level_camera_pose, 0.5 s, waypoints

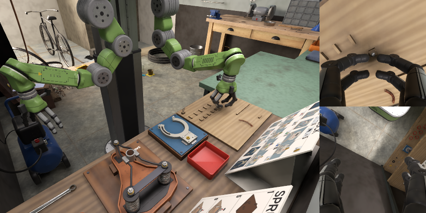R -502 520 584, 0 100 0, 96 0 -28, 126, tips 18 -74 147, 18 74 147, -18 74 147, -18 -74 147. L 329 530 759, 0 100 0, 98 0 22, 13, tips 19 14 131, 18 -14 131, -18 -14 130, -18 14 130. Base. Camera 1365, 1 58 82, 100 -1 0
R375630396500600500596500472126t500500500i500500500m500500500r500500500 L582632440500600500598500522013t500500500i500500500m500500500r500500500 B500500500

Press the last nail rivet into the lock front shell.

L582635440500600500597500523013i500499500m500499500
